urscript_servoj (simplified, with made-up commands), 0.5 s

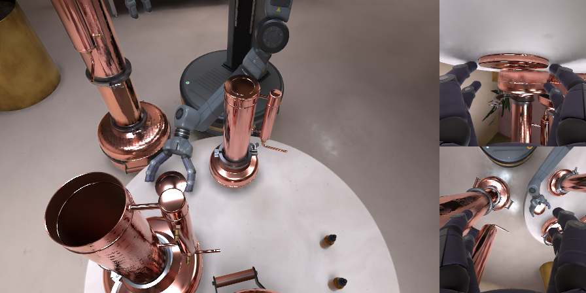R joints 89 29 -78 113 94 -101 -6, 533 24 573, 0 0 -100, 0 100 0, 151, tips 22 -87 176, 22 87 176, -22 87 176, -22 -87 176. L joints 16 16 -53 42 -61 -47 39, 687 278 31, 79 42 -45, -47 88 -1, 140, tips 21 80 175, 22 -79 176, -22 -78 176, -22 78 176. Torso joints 470. Camera 891 714 921, -42 -38 -82, -68 74 1
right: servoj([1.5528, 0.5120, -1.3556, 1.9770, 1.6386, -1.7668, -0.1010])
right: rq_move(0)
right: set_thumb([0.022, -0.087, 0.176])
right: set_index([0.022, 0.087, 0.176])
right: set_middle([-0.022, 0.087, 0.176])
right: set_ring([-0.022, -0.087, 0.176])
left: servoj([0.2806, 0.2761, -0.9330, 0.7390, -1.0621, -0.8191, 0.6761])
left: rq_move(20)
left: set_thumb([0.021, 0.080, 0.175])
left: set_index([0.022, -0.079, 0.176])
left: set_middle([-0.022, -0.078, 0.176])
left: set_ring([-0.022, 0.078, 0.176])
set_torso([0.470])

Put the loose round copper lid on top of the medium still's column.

right: servoj([1.5533, 0.5098, -1.3557, 1.9729, 1.6391, -1.7676, -0.1024])
left: servoj([0.2851, 0.2692, -0.9373, 0.7204, -1.0633, -0.8132, 0.6807])
left: rq_move(76)
left: set_thumb([0.022, 0.065, 0.176])
left: set_index([0.022, -0.059, 0.176])
left: set_middle([-0.022, -0.055, 0.176])
left: set_ring([-0.022, 0.053, 0.176])
